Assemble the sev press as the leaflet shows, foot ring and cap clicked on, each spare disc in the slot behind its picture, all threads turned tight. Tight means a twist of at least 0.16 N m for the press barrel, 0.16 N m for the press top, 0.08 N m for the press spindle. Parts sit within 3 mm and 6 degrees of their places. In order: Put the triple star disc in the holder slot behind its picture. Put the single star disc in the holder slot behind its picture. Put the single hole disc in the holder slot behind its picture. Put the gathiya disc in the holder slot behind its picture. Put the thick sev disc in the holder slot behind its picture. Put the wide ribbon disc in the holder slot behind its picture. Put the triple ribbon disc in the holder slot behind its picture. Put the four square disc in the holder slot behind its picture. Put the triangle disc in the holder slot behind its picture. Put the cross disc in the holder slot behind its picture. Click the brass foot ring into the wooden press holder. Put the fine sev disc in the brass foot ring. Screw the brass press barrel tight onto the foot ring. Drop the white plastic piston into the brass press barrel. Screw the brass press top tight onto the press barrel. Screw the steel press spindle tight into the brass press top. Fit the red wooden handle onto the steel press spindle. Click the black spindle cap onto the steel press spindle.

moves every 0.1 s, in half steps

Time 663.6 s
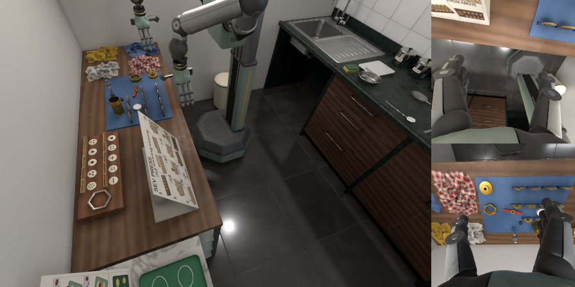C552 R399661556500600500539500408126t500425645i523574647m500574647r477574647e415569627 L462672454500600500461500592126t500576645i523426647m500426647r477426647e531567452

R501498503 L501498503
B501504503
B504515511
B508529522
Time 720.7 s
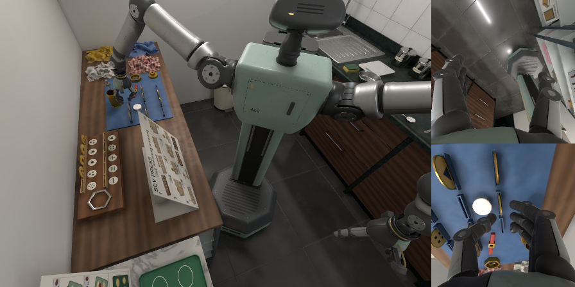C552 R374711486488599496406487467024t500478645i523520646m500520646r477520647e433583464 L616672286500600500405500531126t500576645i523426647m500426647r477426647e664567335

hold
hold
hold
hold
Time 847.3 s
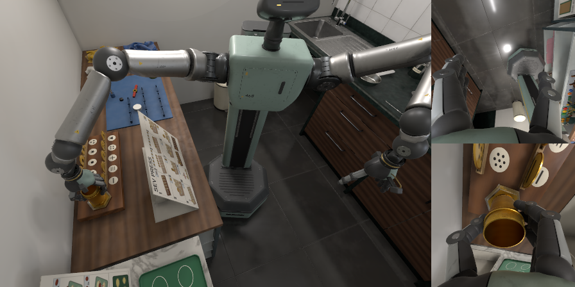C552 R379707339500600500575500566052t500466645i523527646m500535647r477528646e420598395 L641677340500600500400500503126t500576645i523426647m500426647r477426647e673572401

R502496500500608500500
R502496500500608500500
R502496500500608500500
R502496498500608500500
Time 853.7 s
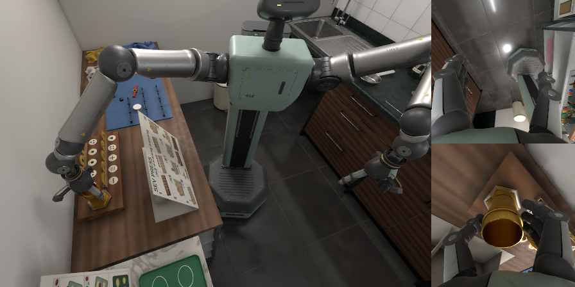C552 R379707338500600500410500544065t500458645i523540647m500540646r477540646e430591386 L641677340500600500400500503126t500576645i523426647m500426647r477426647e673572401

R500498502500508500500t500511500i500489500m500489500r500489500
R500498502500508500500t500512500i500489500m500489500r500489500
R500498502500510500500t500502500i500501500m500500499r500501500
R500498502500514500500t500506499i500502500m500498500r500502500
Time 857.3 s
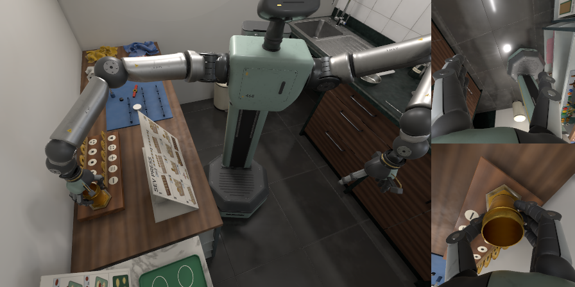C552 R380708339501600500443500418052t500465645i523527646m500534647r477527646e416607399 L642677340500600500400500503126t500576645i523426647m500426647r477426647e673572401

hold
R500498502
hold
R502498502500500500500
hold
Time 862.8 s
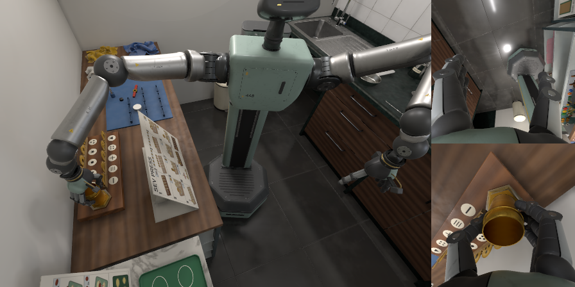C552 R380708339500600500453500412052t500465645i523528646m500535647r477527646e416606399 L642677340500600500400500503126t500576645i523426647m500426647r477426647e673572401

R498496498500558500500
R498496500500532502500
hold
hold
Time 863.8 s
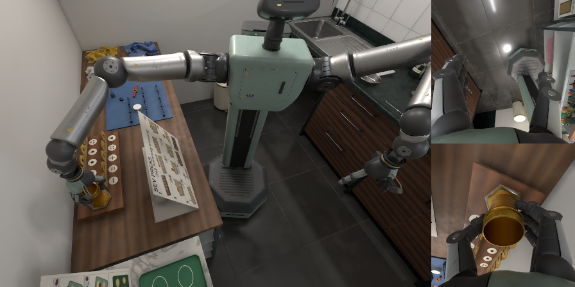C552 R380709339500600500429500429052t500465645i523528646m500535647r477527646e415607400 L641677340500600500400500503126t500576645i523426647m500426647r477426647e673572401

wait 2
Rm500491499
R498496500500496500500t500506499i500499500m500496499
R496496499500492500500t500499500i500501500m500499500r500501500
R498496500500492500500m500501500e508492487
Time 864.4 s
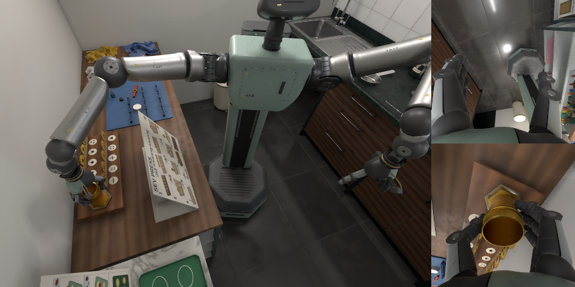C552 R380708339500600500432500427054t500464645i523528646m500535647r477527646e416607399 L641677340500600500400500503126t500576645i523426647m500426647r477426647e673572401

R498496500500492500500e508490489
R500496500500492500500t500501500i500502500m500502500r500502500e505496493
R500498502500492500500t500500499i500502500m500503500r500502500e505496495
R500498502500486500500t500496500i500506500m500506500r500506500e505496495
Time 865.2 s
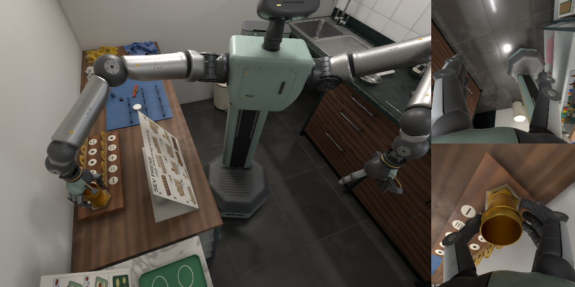C552 R379708338500600500461500408071t500455645i523540647m500543647r477540647e417604397 L641677340500600500400500503126t500576645i523426647m500426647r477426647e673572401

R504498503498404500500t500501500r500502500
R502498502500398502500t500501500
R502496502500398502500
R502498502500396500500
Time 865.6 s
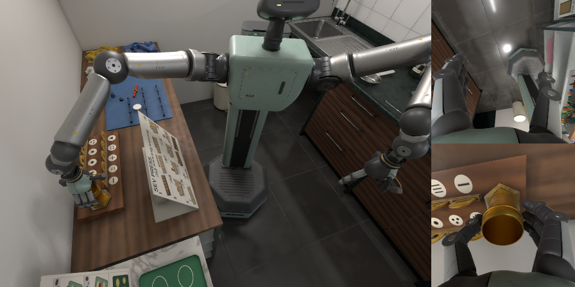C552 R379708338500600500535500406069t500456645i523541647m500542647r477542647e420600395 L641677340500600500400500503126t500576645i523426647m500426647r477426647e673572401

R502498502498396500500
R502498502498398500500
R502496502500400500500
R502498502500396500500
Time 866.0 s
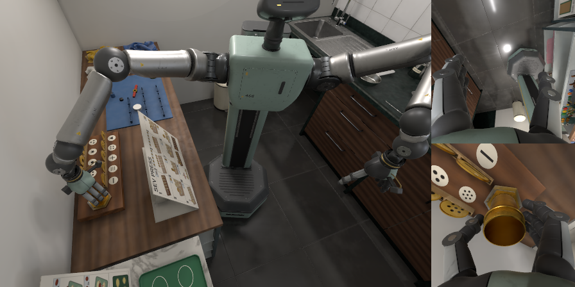C552 R379708338500600500591500459069t500456645i523541647m500542647r477542647e423596393 L641677340500600500400500503126t500576645i523426647m500426647r477426647e673572401

R502498502498398500500
R502498502498400500500
R502498502500400500500
R502498502500418500500
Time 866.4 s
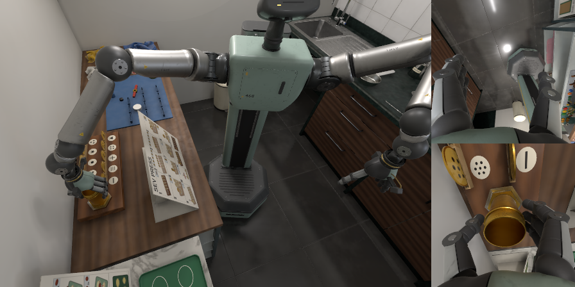C552 R379708338500600501594500535069t500456645i523541647m500542647r477542647e427593389 L641677340500600500400500503126t500576645i523426647m500426647r477426647e673572401

R502498502498440500500
R502498502498466500500
hold
hold
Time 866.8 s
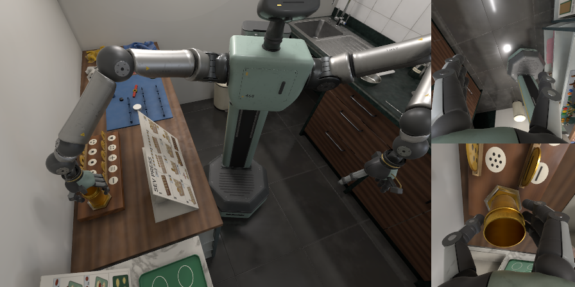C552 R379708338500600500580500560069t500456645i523541647m500542647r477542647e428592388 L641677340500600500400500503126t500576645i523426647m500426647r477426647e673572401

R502498502500504500500t500502500i500498500m500499500r500498500
R502498502500506500500t500505500i500495500m500495500r500495500
R500498502500508500500t500509500i500491500m500492500r500491500
R500496502500508502500t500511500i500489500m500489500r500489500
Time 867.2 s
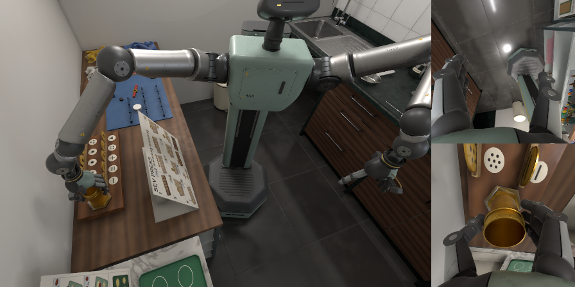C552 R379708338500600500582500558064t500458645i523539647m500540647r477539647e428592388 L641677340500600500400500503126t500576645i523426647m500426647r477426647e673572401

R502496502500510502500t500512500i500489500m500493500r500489500
R502496500500514500500t500501500i500501500m500499500r500501500
R502498500500528500500t500502499i500502499m500496498r500502499
R502498502500544500500t500507498i500500499m500494498r500500499
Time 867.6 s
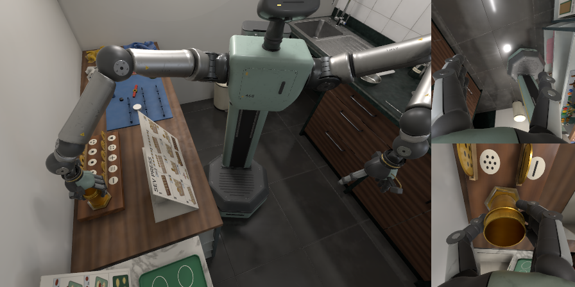C552 R379708338500600500589500546055t500465645i523532647m500537647r477532647e427592388 L641677340500600500400500503126t500576645i523426647m500426647r477426647e673572401

R500498502500570500500t500508498
R500496502500592500500t500511498i500495499m500491499r500495499
R502496502500602500500m500490499
R502496500500604500500i500495500m500488499r500495500
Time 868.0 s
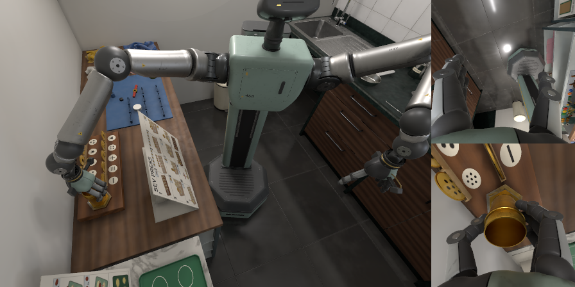C552 R379709339500600500598500483052t500467644i523529646m500537646r477530646e423595392 L641677340500600500400500503126t500576645i523426647m500426647r477426647e673572401

R502496500500604500500r500496500
R502496500502604500500t500510498r500497500
R502496498502604500500
R500496498500602502500
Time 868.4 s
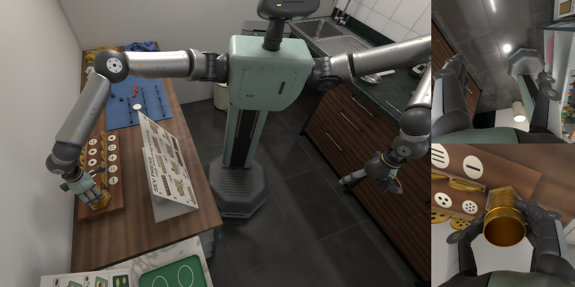C552 R379709339501600501556500417052t500466645i523528646m500536647r477528646e420600395 L641677340500600500400500503126t500576645i523426647m500426647r477426647e673572401

R500496498500604502500
R500496498500606500500
R498496500500604500500
R498496500500598500500
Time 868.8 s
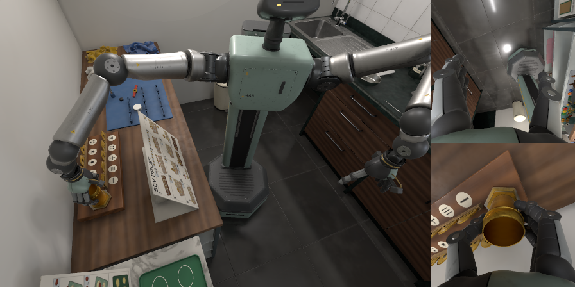C552 R380709339501600500480500402052t500465645i523527646m500535647r477528646e417604398 L641677340500600500400500503126t500576645i523426647m500426647r477426647e673572401

R498496500500582500500i500499499m500491499r500499500
R498496498502562502500
R500496498502534502500
hold
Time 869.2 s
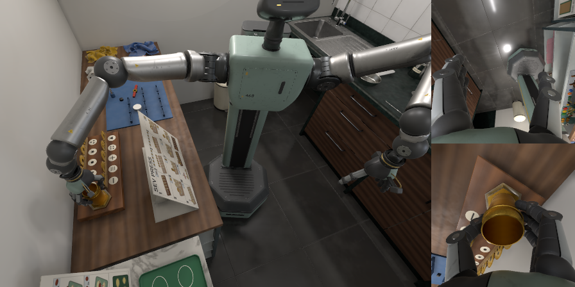C552 R379709339500600501439500421052t500465645i523529646m500535647r477527646e416607399 L641677340500600500400500503126t500576645i523426647m500426647r477426647e673572401

hold
hold
R502498502500500500500i500496500m500493499r500499500
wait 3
R502498502
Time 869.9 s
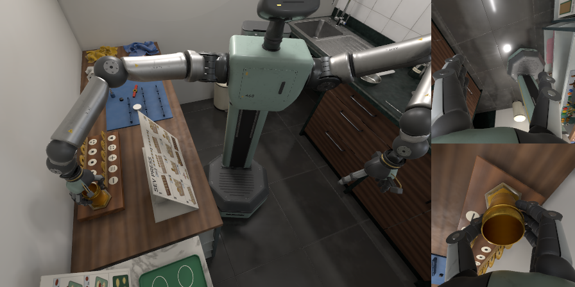C552 R379709339500600501437500422052t500465645i523529646m500535647r477526646e416607399 L641677340500600500400500503126t500576645i523426647m500426647r477426647e673572401

hold
hold
hold
R502496498500498500500t500508499i500497499m500494499
R503494494t500502500i500499500m500498500
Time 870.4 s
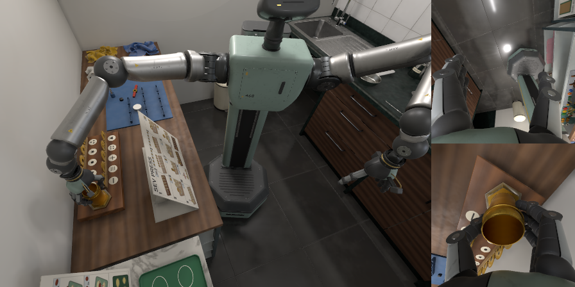C552 R379709339500600500438500421052t500465645i523530646m500535647r477526646e416607399 L641677340500600500400500503126t500576645i523426647m500426647r477426647e673572401

R503494494498498500500t500499500i500501500m500501500
R503496496498496500500r500501500
R502496498500496500500i500502500m500502500r500502500
R502492500500496500500t500500499i500502500m500502500
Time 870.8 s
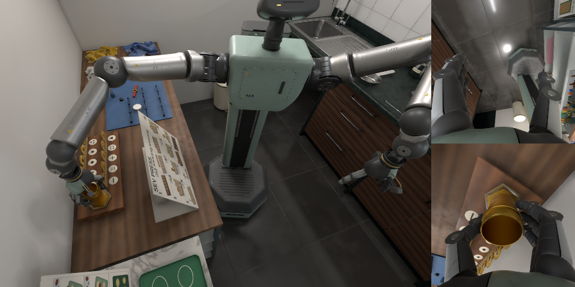C552 R379709339500600500440500420057t500462645i523531646m500536647r477527646e416606398 L641677340500600500400500503126t500576645i523426647m500426647r477426647e673572401

R502474500t500498500i500504500m500504500r500504500
R502450502t500494500i500509500m500507500r500510500
R501428510t500491500i500512500m500509500r500515501
R501418522t500489499i500512500m500510499r500515500
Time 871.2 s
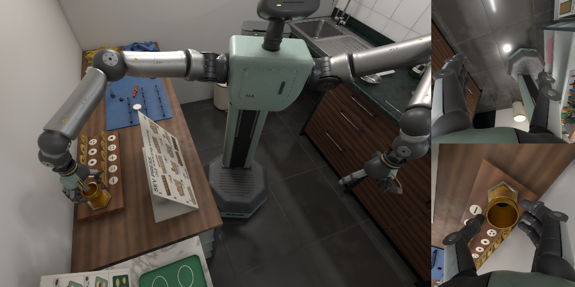C552 R379697339500600499441500419071t500455645i523540647m500544647r477539647e416602401 L641677340500600500400500503126t500576645i523426647m500426647r477426647e673572401

R503428553t500493500m500506500
R503446577t500498500m500502500r500506500
R501472577502498500500m500499500
R501490567502496500500e477528563
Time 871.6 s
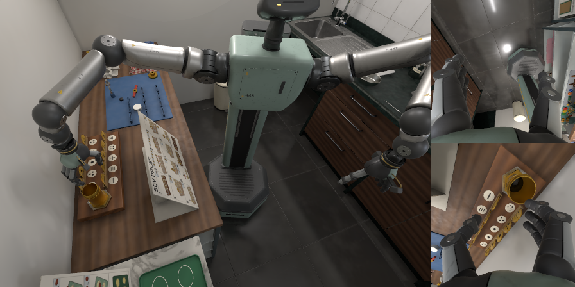C552 R379688354500600499442499419079t500451645i523546646m500547647r477546647e411599417 L641677340500600500400500503126t500576645i523426647m500426647r477426647e673572401

R502498557502494500500e480538558
R504500555502494500500t500501500e486524553
R503502551502492500500e494508546
R503502549500492500500e496500542
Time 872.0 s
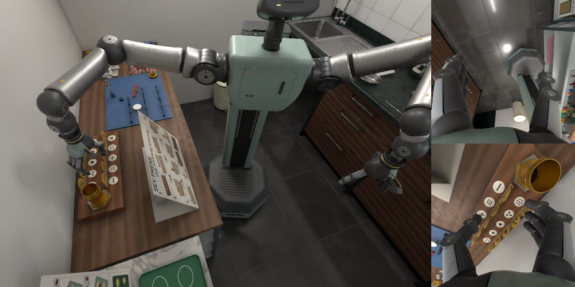C552 R380689365500600500446500416078t500451645i523546646m500547647r477547647e408606430 L641677340500600500400500503126t500576645i523426647m500426647r477426647e673572401

R505502547500492500500e500488540
R505504549500490500500e505472537
R503508561502488500500e514450542
R503514579502486500500e523430550
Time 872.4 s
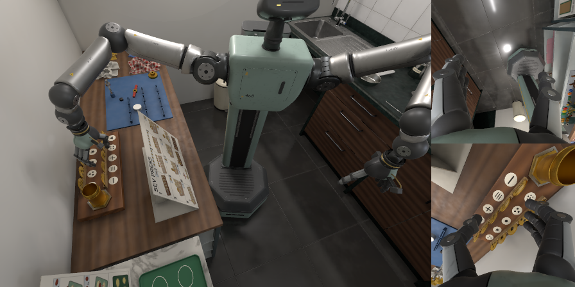C552 R380691376500600500454500411078t500451645i523546646m500547647r477547647e409599440 L641677340500600500400500503126t500576645i523426647m500426647r477426647e673572401

R505518594500484500500e526436556
R506520602498482500500e525452562
R505522604500480500500e526462560
R505522604500480500500e527466554
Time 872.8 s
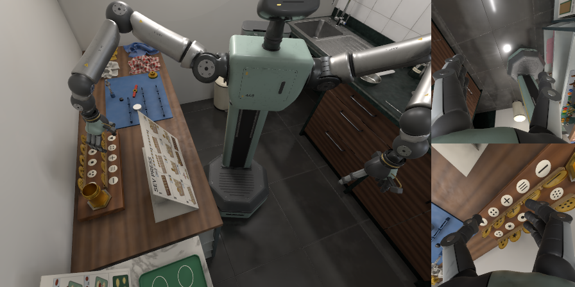C552 R381696398500600500467500406078t500451645i523546646m500547647r477547647e415587453 L641677340500600500400500503126t500576645i523426647m500426647r477426647e673572401

R503522604500482500500
R504520602500482500500
R504520602500480500500
R503522604500480500500
